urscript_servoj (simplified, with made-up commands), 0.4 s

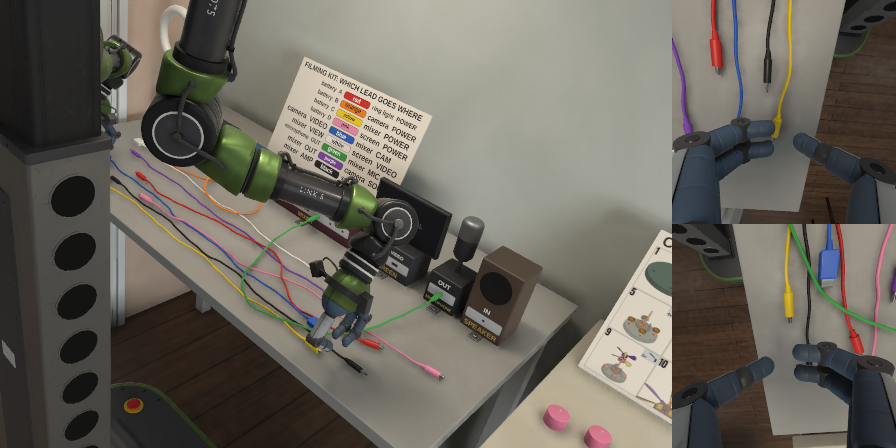R joints 45 -18 95 -28 -105 -46, 180 -402 50, 0 1 -100, 100 0 0, 18, tips 0 -18 129, 12 17 130, -12 17 130. L joints 44 -16 93 -28 -106 -45, 191 391 54, 0 1 -100, -100 0 0, 17, tips 0 18 129, 12 -17 130, -12 -17 130. Torso joints 816. Base. Camera -482 -836 742, 70 51 -50, 66 -73 18
right: servoj([0.7917, -0.3149, 1.6603, -0.4958, -1.8386, -0.8070])
right: rq_move(219)
right: set_thumb([0.000, -0.018, 0.129])
right: set_index([0.012, 0.017, 0.130])
right: set_middle([-0.012, 0.017, 0.130])
left: servoj([0.7641, -0.2864, 1.6292, -0.4830, -1.8554, -0.7813])
left: rq_move(220)
left: set_thumb([0.000, 0.018, 0.129])
left: set_index([0.012, -0.017, 0.130])
left: set_middle([-0.012, -0.017, 0.130])
set_torso([0.816])
set_base([0.000, 0.000, 0.0000])

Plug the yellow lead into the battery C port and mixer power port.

right: servoj([0.8207, -0.3001, 1.6382, -0.5027, -1.8218, -0.8331])
right: rq_move(218)
right: set_thumb([0.000, -0.019, 0.129])
right: set_middle([-0.012, 0.016, 0.130])
left: servoj([0.7461, -0.3077, 1.6578, -0.4784, -1.8647, -0.7638])
left: set_middle([-0.012, -0.016, 0.130])
set_base([0.010, 0.029, 0.0003])
